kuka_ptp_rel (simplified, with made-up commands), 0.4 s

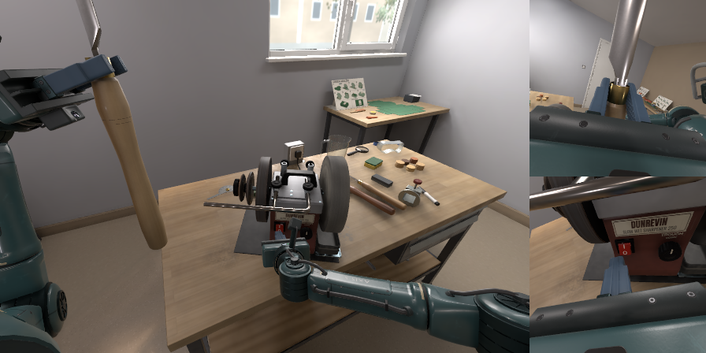R joints 63 7 -99 86 -6 -59 91, 548 109 157, 84 34 -42, 38 -93 1, 0. L joints 28 39 36 116 125 -73 -16, 362 309 605, 37 -87 32, -93 -36 10, 26. Torso joints 489. Base. Head 16 32. Camera 115 25 638, 81 24 -54, 28 -96 0

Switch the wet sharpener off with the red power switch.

R: PTP_REL {A1 0.00, A2 0.02, A3 0.00, A4 -0.05, A5 0.01, A6 0.08, A7 0.02}
R: GRIP(0.5)
L: PTP_REL {A1 -3.06, A2 0.57, A3 9.36, A4 1.64, A5 -0.82, A6 -2.86, A7 -1.39}
L: GRIP(0.1)
